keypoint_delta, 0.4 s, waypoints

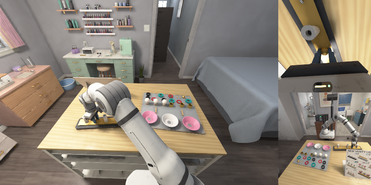R -323 653 471, 0 100 0, -24 0 -97, 23. Base. Camera 1514, 0 63 78, 100 0 0

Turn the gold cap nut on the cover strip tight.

R500500500501499491499499510 B500500501
